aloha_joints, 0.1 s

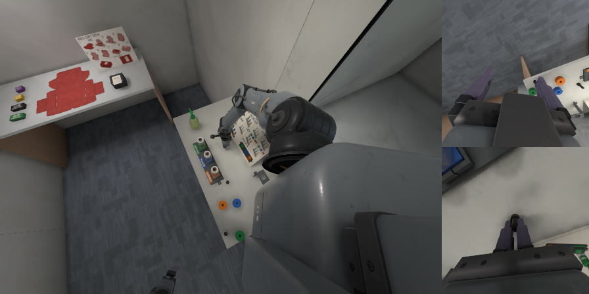R joints 26 53 -100 54 -18 2 -105, 225 -533 44, 0 0 -100, 36 -93 0, 13. L joints -20 2 -3 122 3 -102 1, 315 235 314, 0 0 -100, 0 -100 0, 94. Torso joints 763. Base. Head -80 66. Camera 170 -58 1072, 7 -40 -91, -98 -18 0
[-0.342, 0.031, -0.058, 2.132, 0.048, -1.789, 0.018, 1.00, 0.459, 0.931, -1.754, 0.941, -0.314, 0.032, -1.832, 0.14, 0.763, 0.000, 0.000, 0.000, -1.394, 1.153]

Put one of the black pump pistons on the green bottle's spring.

[-0.342, 0.031, -0.059, 2.131, 0.048, -1.788, 0.020, 1.00, 0.480, 0.992, -1.751, 1.035, -0.326, -0.002, -1.831, 0.10, 0.763, 0.000, 0.000, 0.000, -1.392, 1.153]
